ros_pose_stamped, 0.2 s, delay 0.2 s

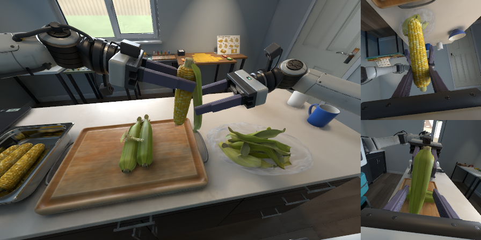R 449 -127 252, 9 96 -27, 100 -9 0, 74. L 450 -100 317, -9 -95 -31, 100 -9 0, 46. Base. Head -12 41. Camera 153 -17 453, 74 -16 -66, -21 -98 0
right_pose: {position: {x: 0.4493, y: -0.1269, z: 0.2519}, orientation: {x: -0.588, y: -0.537, z: -0.448, w: 0.406}}
right_gripper: {position: 0.0743}
left_pose: {position: {x: 0.4496, y: -0.0995, z: 0.3172}, orientation: {x: 0.600, y: 0.545, z: -0.433, w: 0.395}}
left_gripper: {position: 0.0460}
base: {forward: 0.0000, left: 0.0000, turn_left: 0.000}
head: {pan: -0.208, tilt: 0.716}

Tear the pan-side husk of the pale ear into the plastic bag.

right_pose: {position: {x: 0.4490, y: -0.1270, z: 0.2522}, orientation: {x: -0.589, y: -0.537, z: -0.448, w: 0.405}}
right_gripper: {position: 0.0052}
left_pose: {position: {x: 0.4495, y: -0.0997, z: 0.3180}, orientation: {x: 0.600, y: 0.545, z: -0.433, w: 0.395}}
left_gripper: {position: 0.0367}
base: {forward: 0.0001, left: 0.0000, turn_left: 0.000}
head: {pan: -0.210, tilt: 0.716}
